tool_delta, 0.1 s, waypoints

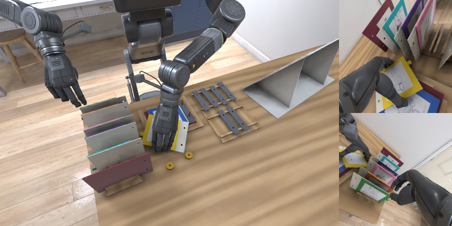R -276 406 372, 6 99 -13, 39 -14 -91, 10, tips 15 34 125, 24 59 126, 7 59 125, -10 40 66, -21 39 60. L -34 540 339, -6 98 17, 20 -16 97, 96, tips 16 17 120, 21 -111 122, 4 -110 123, -13 -109 121, -28 -103 103. Base. Camera 556, 0 79 62, 100 0 0

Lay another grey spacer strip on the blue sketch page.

R500500500500500500501t500500500i500501500m500500500r500500499l500500500 L500502501500500500500t499496501i500504502m500501500r500503501l500498499 B500500500
